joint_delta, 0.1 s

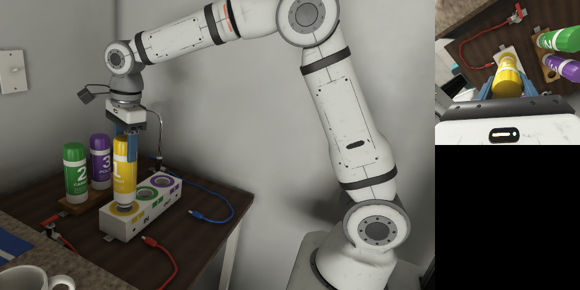R joints -9 26 89 0 64 -60, 616 89 231, 0 0 -100, 93 -36 0, 55. Torso joints 489. Base. Camera 164 598 562, 35 -85 -40, -89 -43 13

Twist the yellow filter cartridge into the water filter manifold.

R500507507500486501490
